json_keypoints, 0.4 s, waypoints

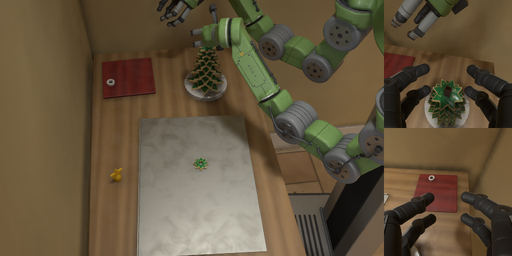R 620 -460 1079, 75 15 -65, 20 -98 0, 38, tips 18 -27 146, 18 27 147, -18 27 146, -18 -27 146. L 480 -338 1087, 22 -74 -64, -96 -28 0, 53, tips 18 35 147, 18 -35 146, -18 -34 146, -18 34 146. Base. Camera 561 802 2013, -2 -63 -78, -100 2 1
{"right": {"points": [529.8, -478.9, 1156.1, 613.7, -432.2, 1078.6, 625.4, -488.5, 1078.6], "thumb": [18.4, -26.9, 146.4], "index": [18.4, 26.6, 146.7], "middle": [-18.4, 27.2, 146.2], "ring": [-18.4, -26.9, 146.3]}, "left": {"points": [454.0, -249.6, 1164.2, 445.1, -348.3, 1087.2, 515.2, -327.7, 1087.4], "thumb": [18.4, 34.5, 146.5], "index": [18.4, -34.5, 146.5], "middle": [-18.4, -34.4, 146.4], "ring": [-18.4, 34.4, 146.5]}, "base": [0.0, 0.0, 0.000]}

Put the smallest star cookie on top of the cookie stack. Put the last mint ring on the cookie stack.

{"right": {"points": [561.2, -457.0, 1240.9, 651.2, -422.1, 1164.0, 655.0, -479.4, 1163.9], "thumb": [18.4, -27.0, 146.4], "index": [18.4, 26.9, 146.8], "middle": [-18.4, 26.8, 146.2], "ring": [-18.4, -27.0, 146.3]}, "left": {"points": [446.2, -207.2, 1167.0, 438.3, -305.7, 1089.8, 508.0, -284.3, 1089.7], "thumb": [18.4, 34.8, 146.7], "index": [18.4, -34.6, 146.4], "middle": [-18.4, -34.2, 146.1], "ring": [-18.4, 34.1, 146.2]}, "base": [-0.5, -0.1, 0.000]}
